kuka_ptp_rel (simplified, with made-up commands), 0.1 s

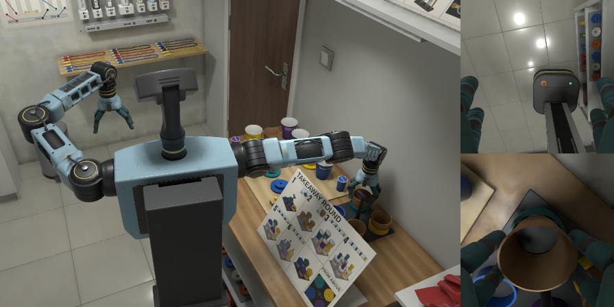R joints 31 93 -81 47 -49 57 -106, 209 -748 69, 0 0 -100, -67 -74 0, 60, tips 19 -38 131, 19 38 131, -19 39 132, -19 -39 131. L joints 104 38 -93 85 -79 97 -43, 524 181 329, 0 0 -100, 0 -100 0, 112, tips 19 66 131, 19 -66 131, -19 -66 131, -19 66 131. Torso joints 762. Base. Camera -847 67 1207, 77 -19 -61, -23 -97 2

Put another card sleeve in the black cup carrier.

R: PTP_REL {A1 -0.17, A2 -0.36, A3 -0.09, A4 -0.34, A5 0.25, A6 -0.17, A7 -0.17}
R: GRIP(45.1)
